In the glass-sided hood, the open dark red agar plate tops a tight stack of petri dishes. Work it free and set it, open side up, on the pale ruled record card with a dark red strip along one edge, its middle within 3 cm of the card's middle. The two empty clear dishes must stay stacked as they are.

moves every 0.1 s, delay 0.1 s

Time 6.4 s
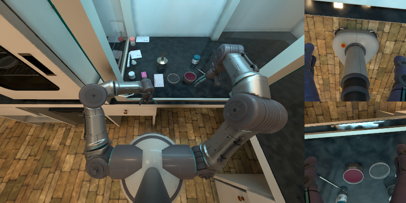C563 R565603326500600500400500501083t500450596i508549597m492549597e559558271 L493643320500600500600500499083t500550596i508451597m492451597e446581296

Rt500490495i500510495m500510495
Rt500483489i500518489m500518489
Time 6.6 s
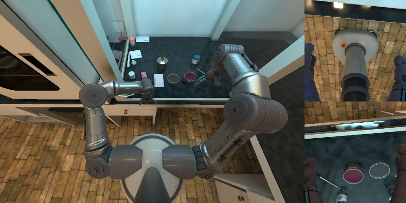C563 R565603326500600500400500501083t500449596i508550596m492550596e559558271 L493643320500600500600500499083t500550596i508451597m492451597e446581296

Rt500480485i500520485m500520485
Rt500485487i500516487m500516487
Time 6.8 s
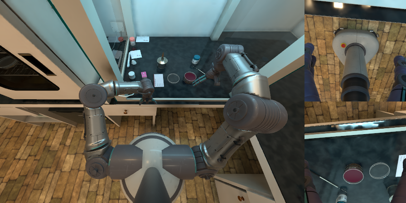C563 R565603326500600500400500501083t500439590i508561591m492561591e559558271 L493643320500600500600500499083t500550596i508451597m492451597e446581296

hold
hold
